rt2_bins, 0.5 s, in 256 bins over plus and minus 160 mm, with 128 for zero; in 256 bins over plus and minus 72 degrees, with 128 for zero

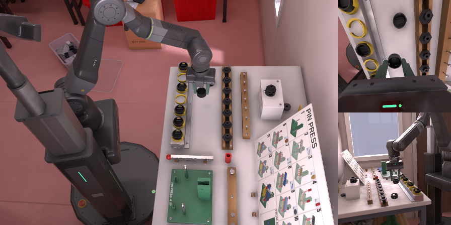R 66 -512 84, 0 0 -100, -31 -95 0, 38. Base. Camera -758 -384 1155, 57 1 -82, -13 -99 -11

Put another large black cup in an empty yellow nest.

0 130 161 138 128 128 53 255 128 128 128
